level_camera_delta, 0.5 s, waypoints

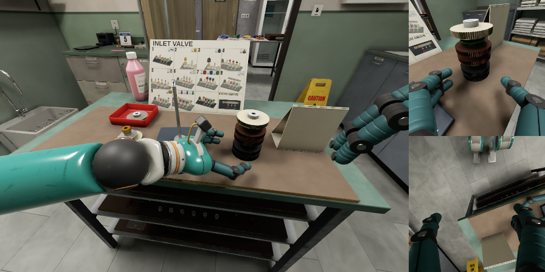R 218 110 94, 0 100 0, -88 0 47, 126, tips 0 -75 146, 12 74 147, -12 74 147. L 61 255 278, 76 38 53, 53 11 -84, 88, tips 0 53 146, 12 -52 146, -12 -52 147. Base. Camera 306, 0 60 80, 100 0 0

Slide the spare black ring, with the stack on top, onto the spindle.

L549520537501500501499t500500500i500500500m500500500 B500500500
